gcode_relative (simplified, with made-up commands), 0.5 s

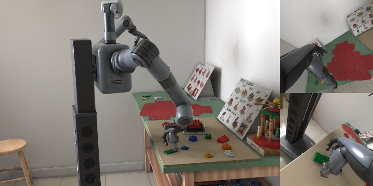R 258 -338 30, 0 5 -100, -8 100 5, 26, tips 17 17 108, 27 75 109, 6 44 75, -13 40 67. L 363 487 447, 0 0 -100, -100 0 0, 96, tips 17 13 122, 29 -106 123, 6 -107 125, -18 -107 121. Base. Camera -284 -1769 629, 26 94 -21, 96 -27 -3

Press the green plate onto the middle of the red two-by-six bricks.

T1 G91 G1 X1.0 Y-0.6 Z-22.2 A0.0 B0.0 C0.0 S17.1
T1 M100 (thumb) -0.1 5.3 -0.1
T1 M100 (index) -0.3 -7.6 0.1
